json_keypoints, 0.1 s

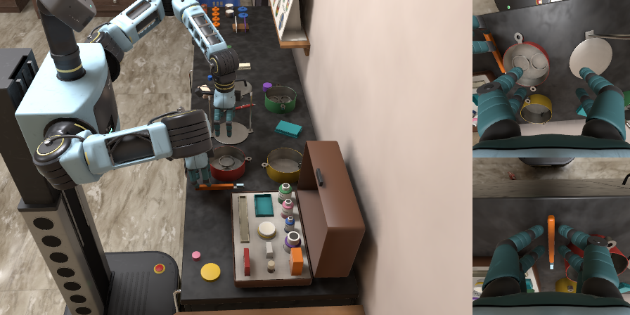R 351 25 45, 14 0 -99, 0 100 0, 21, tips 18 -19 131, 19 18 131, -19 19 131, -19 -18 131. L 427 180 144, 0 0 -100, 14 99 0, 83, tips 19 50 131, 19 -50 131, -19 -50 131, -19 50 131. Base. Camera 412 -935 1013, 3 74 -68, 100 -4 0
{"right": {"points": [334.5, 25.3, 163.6, 351.2, 4.8, 44.8, 351.4, 45.7, 44.8], "thumb": [18.4, -18.7, 131.2], "index": [18.6, 18.4, 130.9], "middle": [-18.6, 18.6, 131.0], "ring": [-18.6, -18.4, 130.9]}, "left": {"points": [426.7, 180.4, 263.6, 433.9, 231.3, 143.5, 419.5, 129.3, 143.6], "thumb": [18.9, 49.6, 131.4], "index": [18.6, -49.6, 131.5], "middle": [-18.6, -49.5, 131.0], "ring": [-18.6, 49.8, 131.3]}, "base": [0.0, 0.0, 0.000]}

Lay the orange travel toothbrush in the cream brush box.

{"right": {"points": [337.2, 25.2, 145.1, 354.1, 4.6, 26.4, 354.3, 45.5, 26.3], "thumb": [18.4, -19.0, 131.3], "index": [18.6, 18.1, 131.3], "middle": [-18.6, 18.7, 131.0], "ring": [-18.6, -18.1, 131.3]}, "left": {"points": [426.8, 180.7, 263.5, 434.1, 231.8, 143.4, 419.6, 129.2, 143.6], "thumb": [18.8, 49.8, 131.4], "index": [18.6, -50.0, 131.4], "middle": [-18.6, -49.9, 131.0], "ring": [-18.6, 50.2, 131.2]}, "base": [0.0, -0.2, 0.000]}
